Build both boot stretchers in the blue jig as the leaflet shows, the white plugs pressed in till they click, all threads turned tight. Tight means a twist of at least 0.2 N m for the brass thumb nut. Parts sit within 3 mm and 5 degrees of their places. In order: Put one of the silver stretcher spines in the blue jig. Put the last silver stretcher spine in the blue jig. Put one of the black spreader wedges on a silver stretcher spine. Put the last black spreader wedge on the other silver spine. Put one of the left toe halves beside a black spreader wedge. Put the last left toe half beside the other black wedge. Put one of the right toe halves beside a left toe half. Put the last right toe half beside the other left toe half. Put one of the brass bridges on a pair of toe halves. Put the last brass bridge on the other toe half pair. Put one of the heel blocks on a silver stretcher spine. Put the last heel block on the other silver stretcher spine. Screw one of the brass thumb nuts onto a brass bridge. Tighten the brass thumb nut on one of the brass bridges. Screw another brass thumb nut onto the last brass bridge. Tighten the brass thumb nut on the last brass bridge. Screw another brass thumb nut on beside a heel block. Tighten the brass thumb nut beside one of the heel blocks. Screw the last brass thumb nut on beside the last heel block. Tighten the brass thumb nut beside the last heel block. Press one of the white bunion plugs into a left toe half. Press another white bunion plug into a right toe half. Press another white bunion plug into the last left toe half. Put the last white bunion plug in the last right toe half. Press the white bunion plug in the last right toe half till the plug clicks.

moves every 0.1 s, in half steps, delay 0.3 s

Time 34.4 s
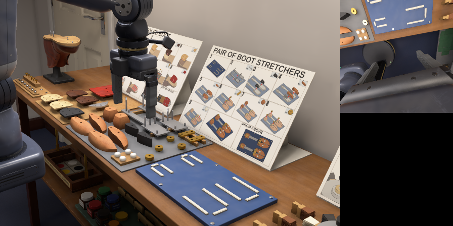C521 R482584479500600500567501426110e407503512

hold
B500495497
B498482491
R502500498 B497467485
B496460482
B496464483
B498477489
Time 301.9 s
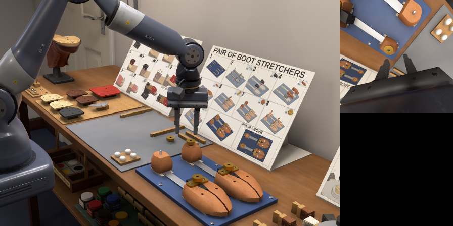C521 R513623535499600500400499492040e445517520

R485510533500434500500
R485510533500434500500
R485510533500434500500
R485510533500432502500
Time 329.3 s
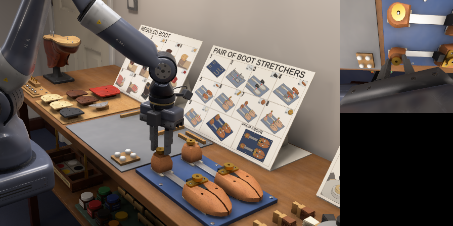C521 R496627511498600499595501470033e435510510

R500498500502388500500
R500500498500388500500
R498500500500396500500
R498500500500432500500
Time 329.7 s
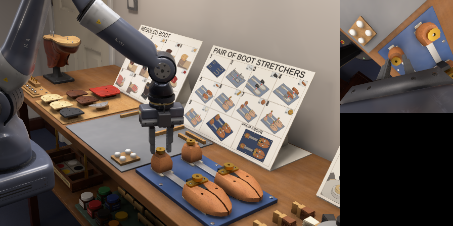C521 R496627511499600500590501544033e435509510

hold
R500498500500496500500
hold
hold
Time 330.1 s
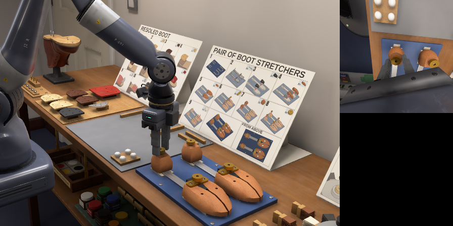C521 R496627511499600499549501587033e435509510

R498500498500500498467
hold
hold
hold
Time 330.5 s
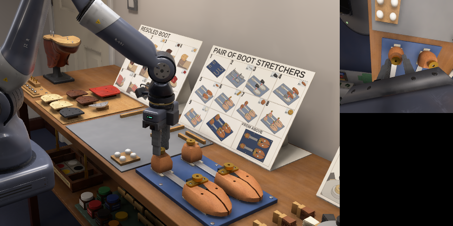C521 R496627511500600499549501587033e434509510

R500500500500508500500
R500500500500548500500
R500500500500590500500
R500500500500608500500
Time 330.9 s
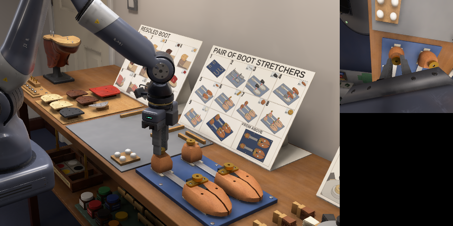C521 R496627511500600499550501586023e434509510

R500500500500612500500
R500500500500614500500
R500500500500614500500
R500500498500614500500
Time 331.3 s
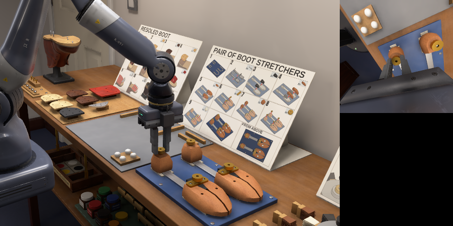C521 R496627511499600499598501519023e435509510

R500500498500614500500
R500500498500614500500
R500500500500612500500
R500500500500612500500
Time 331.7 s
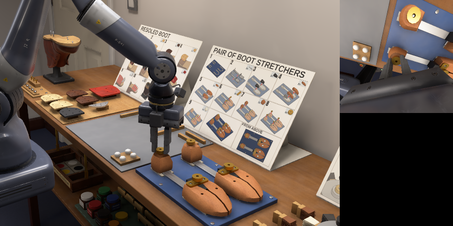C521 R496627511498600499585501447023e435510510

R500500500500614500500
R498500500500614500500
R498502500500614500500
R498502500500614500500
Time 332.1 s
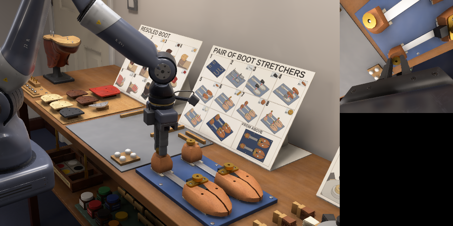C521 R496627511498600500507501400023e435510510

R498502500500614500500
R498502500500614500500
R498502500500612500500
R498502500500612500500
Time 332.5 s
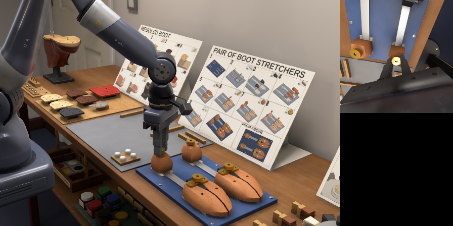C521 R496627511499600501437500422023e435509510

R498502500500614500500
R498502500500612500500
R498502500500614500500
R498502500500614500500
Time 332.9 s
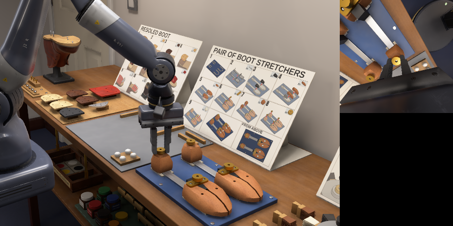C521 R496627511500600501400500494023e434509509

R498502500500612500500
R498502502500612500500
R500502502500606502500
R500502500500566502500
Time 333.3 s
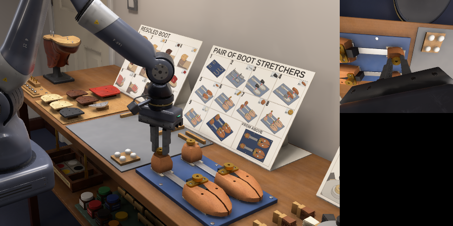C521 R496627511501600501438500578023e434509510

R498502500500524500500
hold
hold
R500502500500498500510
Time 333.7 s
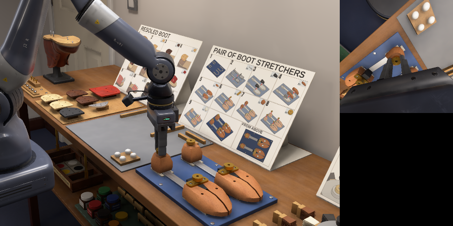C521 R496627511500600500473500596023e434509510

hold
hold
hold
R498500500500492500500
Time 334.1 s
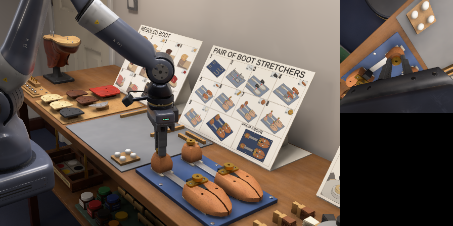C521 R496627511500600500473500596033e434509510

R498500500500452500500
R498498500500410500500
R498498500500390500500
R500498500500386500500
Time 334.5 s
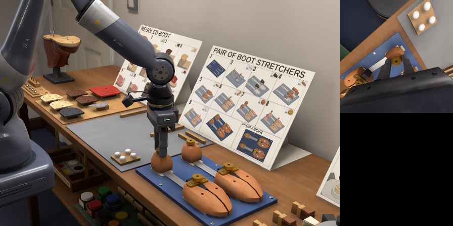C521 R496627511500600500459500591033e435509510

R500500500500386500500
R500500498500386500500
R500500498500386500500
R500498500500386500500
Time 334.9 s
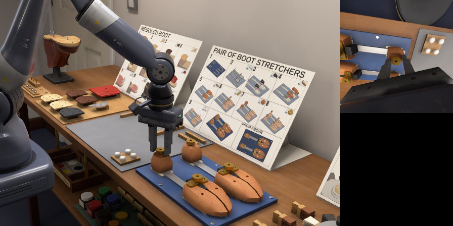C521 R496627511500600501405500531033e435509510

R498498500500386500500
R498498500500384500500
R500500500500384500500
R500500500500386500500
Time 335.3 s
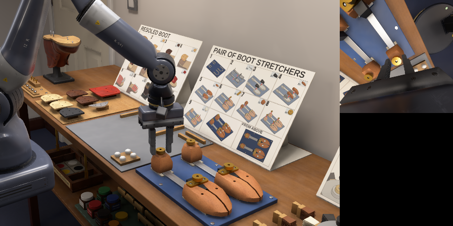C521 R496627511499600501421500439033e435509510

R498500500500386500500
R498498498500384500500
R500498498500388500500
R500498500500388500500
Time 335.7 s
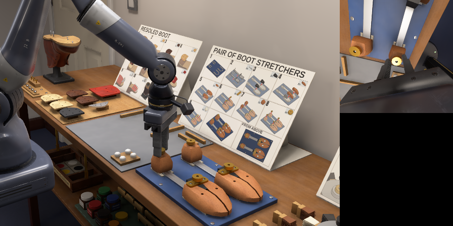C521 R496627511499600501484501401033e435510510

R500500500500384500500
R500500500500386500500
R500500500500386500500
R498498500500384500500
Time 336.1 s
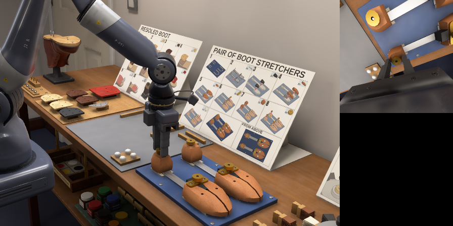C521 R496627511499600500563501423033e435510510

R498498500500384500500
R500498498500392500500
R500500498500432500500
hold
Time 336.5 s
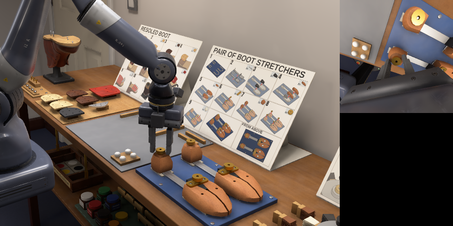C521 R496627511499600500600501497033e435510510

hold
hold
R500498500500500500467
hold
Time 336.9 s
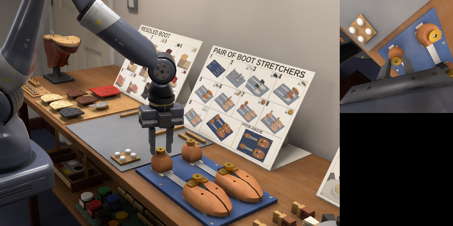C521 R496627511499600499596501527033e435510510

hold
R500500500
R500500500500526500500
R500500500500572500500
R498500500500606500500
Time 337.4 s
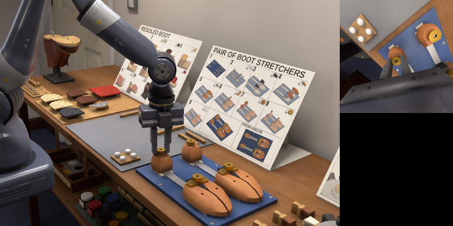C521 R496627511499600499596501527023e435510510

R498500500500616500500
R498500500500616500500
R500500500500618500500
R500500500500618500500
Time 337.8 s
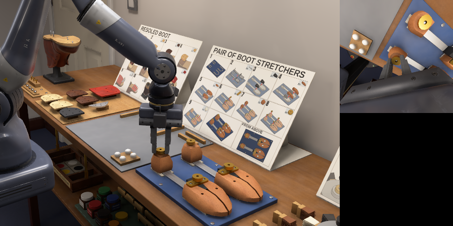C521 R496627511499600500592501461023e435510510

R500502500500618500500
R500502500500616500500
R500502500500618500500
R500502502500616500500
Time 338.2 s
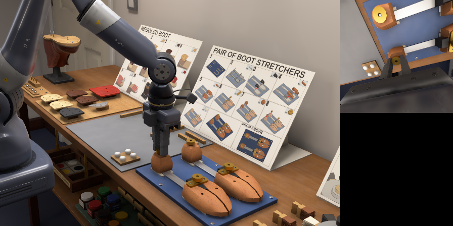C521 R496627511499600500539501408023e435510510

R500502502500616500500
R500502500500618500500
R500502500500618500500
R500502500500616500500
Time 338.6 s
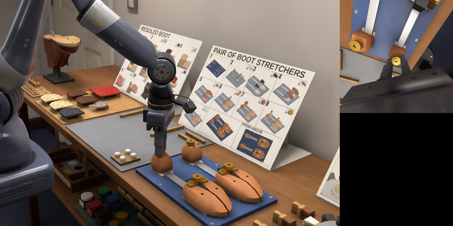C521 R496627511499600501455500411023e435510510

R500502500500616500500
R500502500500592500500
R500502502502550500500
hold
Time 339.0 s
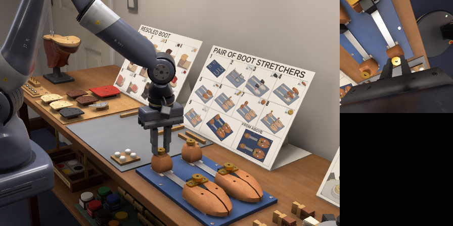C521 R496627511499600501401499487023e435510510

hold
R500502500500502500510
R500502500500502500509
hold
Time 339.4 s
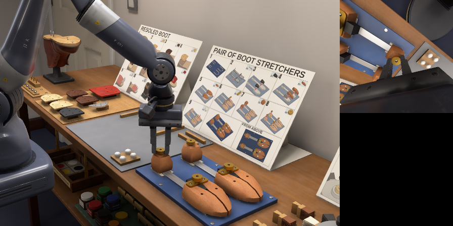C521 R496627511500600501400499507024e435509510

hold
hold
hold
R498486500
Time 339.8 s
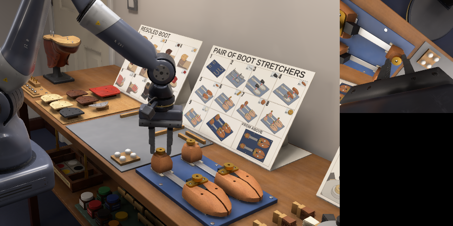C521 R496627511499600501400499508033e435510510

R494472503500500500496
R477468518
R457474535
R439496551498498500500
R433522558
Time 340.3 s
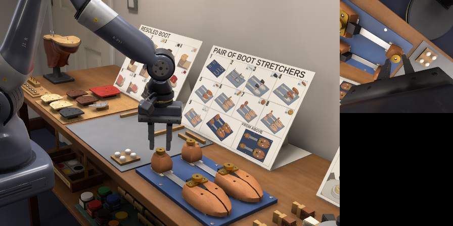C521 R493622514500600501400499508029e431508510

R434542556500498500500
R445548548
R464544530
R484534515
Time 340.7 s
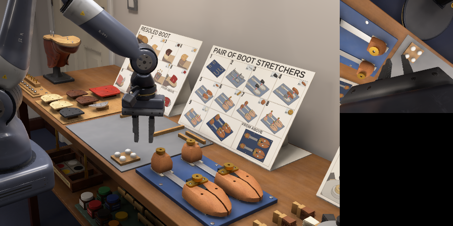C521 R479628526500600500400500507029e424505515

R494518503
hold
hold
hold
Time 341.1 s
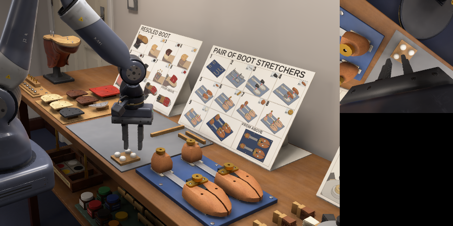C521 R476634529500600500400500507029e427506517

R500504500
R500508500500502500500
R500516498
R500520498500504500500
R500518500
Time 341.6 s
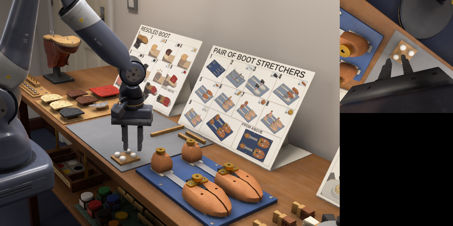C521 R476634529500600500400500507029e428507518

R500512500
R500506500
hold
hold
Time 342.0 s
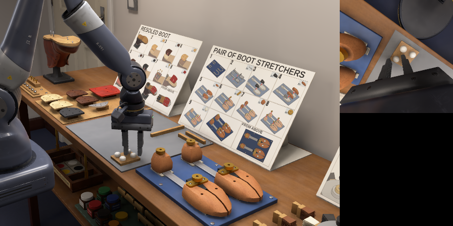C521 R476638529499600500400499509029e431508518

R498500498500500500471
hold
hold
R500498500
hold
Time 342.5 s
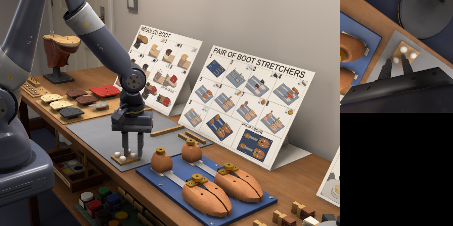C521 R476639529499600500400499509024e431508518

hold
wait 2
R500484500
R502466498
R509440494
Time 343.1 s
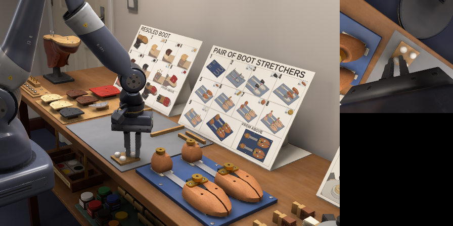C521 R476638529499600500400499509017e431508518

R525424490
R551428479500498500500
R578446467500496500500
R593472460
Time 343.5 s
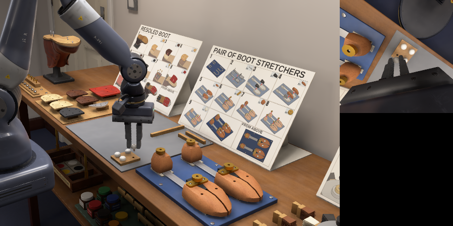C521 R480625527500600500400500509017e423505516

R598490457500496500500
R598500455
R598500453500496500500
R597500449
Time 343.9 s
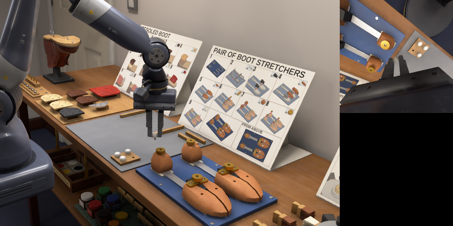C521 R500620519499600501400499506017e431508513

R594500446498496498500
R592500444498496498500
R592500442500496498500
R590500443500496498500
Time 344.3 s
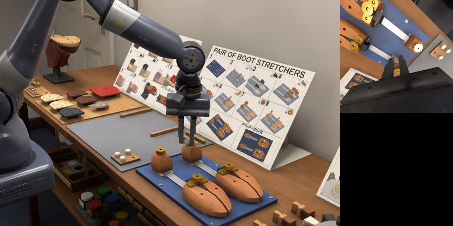C521 R518620509499600501400499504017e446517509

R589500441500496500500
R587508441500496500500
R580518446
R555526465500498498500
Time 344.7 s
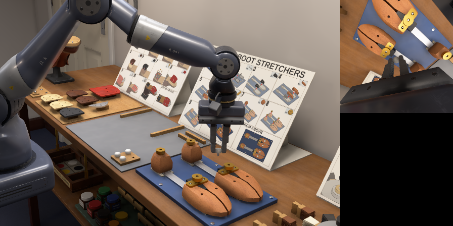C521 R538620496498600500400498501017e460530503

R528526483
R509516494
hold
hold
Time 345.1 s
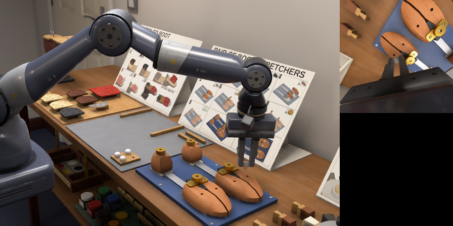C521 R551626488498600501400498499017e470545499

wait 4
R496498503
hold
hold
hold
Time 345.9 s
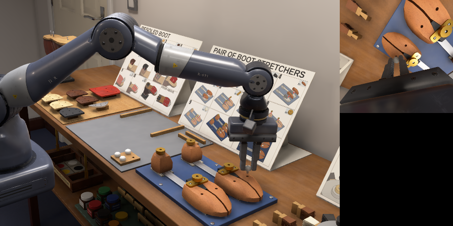C521 R551626488499600501400499499017e470545499

R500502498
R500506500
R500508500
R500508500
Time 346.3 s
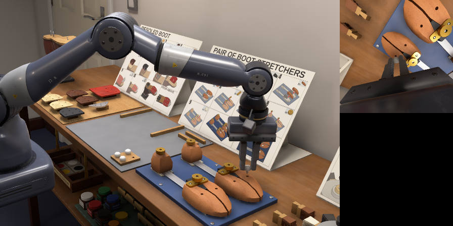C521 R551627488499600501400499499017e470545499

R500506500
R498504500
R498502500
hold
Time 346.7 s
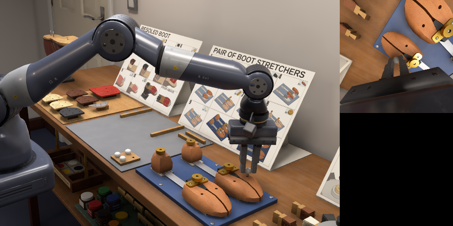C521 R551629488499600501400499499017e471546499

hold
R498504500
R498508500
R498512500
R498516500
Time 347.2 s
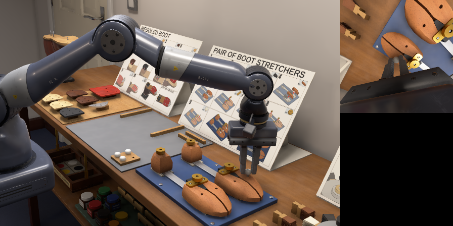C521 R551629488499600501400499499017e471546499

R498518500
R498520500
hold
hold
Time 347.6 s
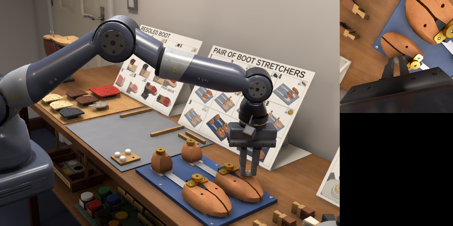C521 R551630488499600500400499499017e471547498

hold
R498508500
R498504500
R498500500
R498496500
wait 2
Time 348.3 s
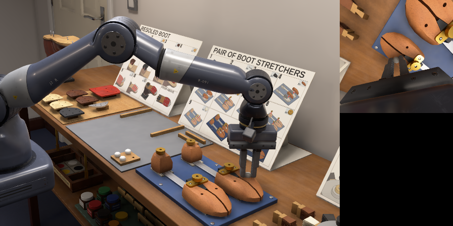C521 R551631488499600501400499499017e471547498

R498496500500500500510
hold
hold
hold
hold
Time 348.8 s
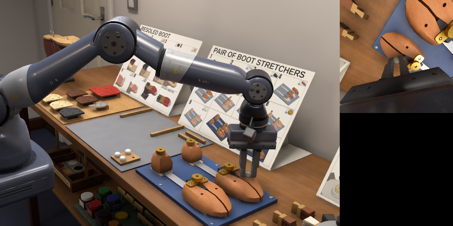C521 R551631488499600501400499499026e471547498

hold
R498484500
R494466501
R479444508
R458434517500500500503
R434446527500494500500
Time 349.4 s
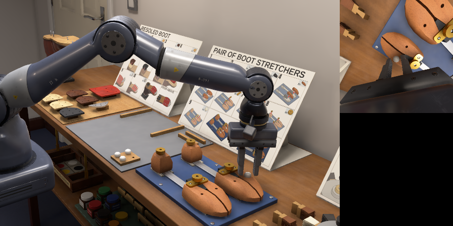C521 R551626488499600501400499499027e470546499

R416472534500488500500
R405490540500486500500
R402500543500488500500
R401504541500490502500
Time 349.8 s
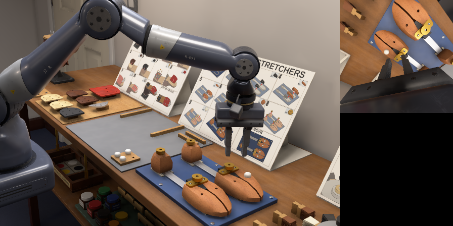C521 R539618494499600500400499495030e459530502

R403504540500488502500
R405506540500488500500
R403506540500490500500
R403506540500490502500
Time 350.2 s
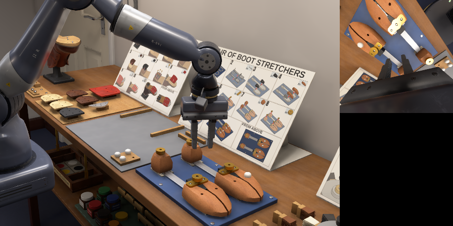C521 R515618504499600500401499485030e445516506

R403506540500490502500
R405506540500490500500
R403506540500488500500
R405510538502486500500
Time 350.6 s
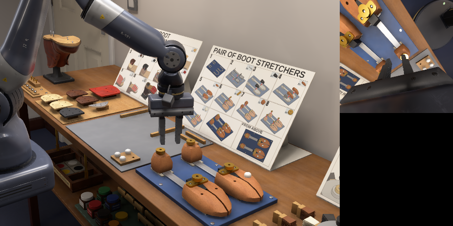C521 R495620513499600500403499477030e431508510

R409520537502486502500
R422542533500490502500
R441558526
R466554514
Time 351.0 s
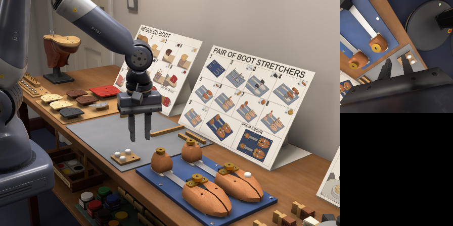C521 R477622520500600500405500469030e418502512

R487538504
R498520500
hold
hold
